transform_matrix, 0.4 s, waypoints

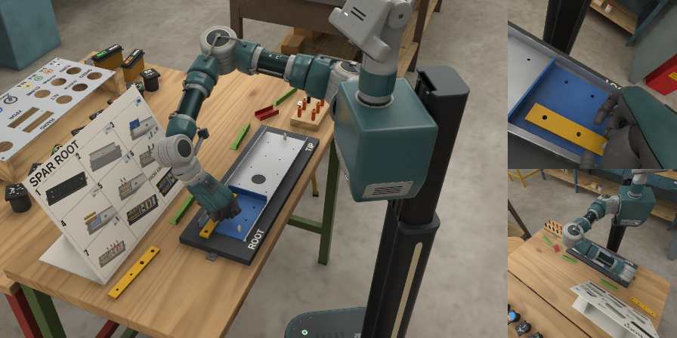R 396 -45 37, 1 -18 -98, -84 54 -10, 22, tips 16 20 107, 17 70 108, 6 44 74, -10 40 65, -22 40 59. Base. Camera 415 948 1013, -8 -76 -64, -99 11 0
matrix: -0.546 -0.838 0.009 0.396 -0.826 0.536 -0.176 -0.045 0.142 -0.104 -0.984 0.037; gripper: 0.022; thumb: 0.016 0.020 0.107; index: 0.017 0.070 0.108; middle: 0.006 0.044 0.074; ring: -0.010 0.040 0.065; little: -0.022 0.040 0.059
base: 0.000 0.000 0.000

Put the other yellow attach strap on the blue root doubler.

matrix: -0.866 -0.496 -0.066 0.416 -0.485 0.864 -0.134 -0.008 0.124 -0.084 -0.989 0.043; gripper: 0.018; thumb: 0.017 0.023 0.106; index: 0.017 0.071 0.108; ring: -0.010 0.040 0.066
